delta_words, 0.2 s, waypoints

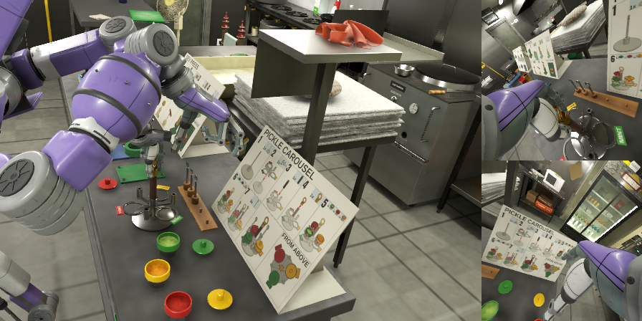R -29 384 715, 0 100 0, 99 0 16, 96, tips 15 -12 123, 23 106 124, 6 106 125, -10 40 66. L -173 581 936, 0 100 0, -12 0 -99, 30, tips 15 -24 124, 24 -69 125, 6 -69 125, -10 -40 66. Base. Camera 748, 5 49 87, 99 -11 0

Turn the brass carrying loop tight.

R down 1 away 1 tipaway 0t500500500i499500500m499500500r500500500 L down 1 away 1 ccw 3 open 1t500500500i500500500m500500500r500499500 B500500500
